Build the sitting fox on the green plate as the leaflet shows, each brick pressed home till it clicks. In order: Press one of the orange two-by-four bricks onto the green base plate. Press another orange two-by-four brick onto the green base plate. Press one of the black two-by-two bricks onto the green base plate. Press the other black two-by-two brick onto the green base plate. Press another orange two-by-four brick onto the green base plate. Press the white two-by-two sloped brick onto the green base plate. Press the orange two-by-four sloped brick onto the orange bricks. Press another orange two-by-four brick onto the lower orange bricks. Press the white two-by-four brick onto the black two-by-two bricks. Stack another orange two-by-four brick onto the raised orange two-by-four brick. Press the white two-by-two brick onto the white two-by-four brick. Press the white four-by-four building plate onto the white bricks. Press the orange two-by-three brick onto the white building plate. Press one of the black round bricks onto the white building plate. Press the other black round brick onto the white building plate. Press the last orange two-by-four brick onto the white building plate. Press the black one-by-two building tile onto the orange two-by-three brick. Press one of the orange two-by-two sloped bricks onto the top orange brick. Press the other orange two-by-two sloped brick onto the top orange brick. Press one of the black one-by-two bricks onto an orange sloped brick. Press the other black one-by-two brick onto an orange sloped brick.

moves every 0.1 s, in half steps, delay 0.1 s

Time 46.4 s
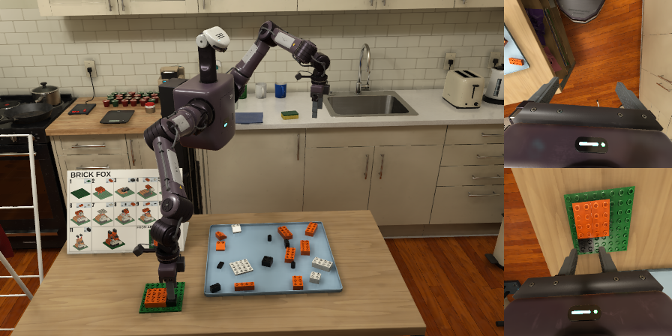C526 R438732521500600499498501600040e423631593 L567661713500600500531500595110e518588774

R583482561500512500500
R587490561500512500500e504484504
R589494563500512500500
R589494563500512500500
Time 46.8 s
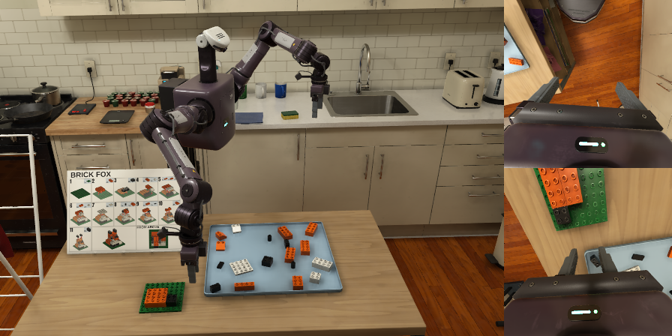C526 R456729534499600499507501600040e422627595 L567661713500600500531500595110e518588774

R591494563500514500500
R589494561500514498500
R589494563502512498500
R589492563502512500500e546496494
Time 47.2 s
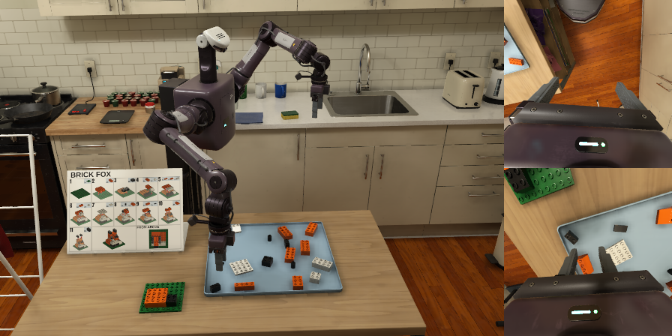C526 R477728547500600499517501598040e426629593 L567661713500600500531500595110e518588774

R589494561500514500500e558484497
R591494561500512498500e562478501
R585500559500512498500e568482503
R577506553500512498500e568490503
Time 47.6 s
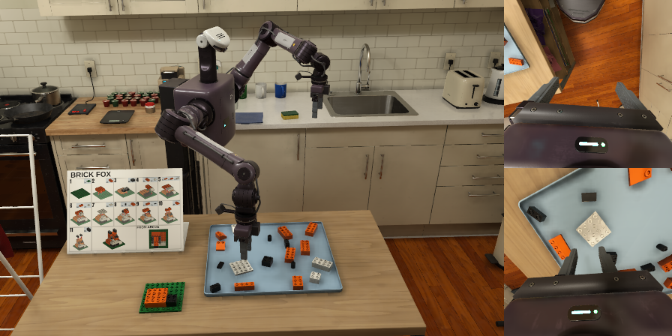C526 R494728558499600499526501597040e435626593 L567661713500600500531500595110e518588774

R562522543500510498500
R544534532502508498500
R522536518
R506526506
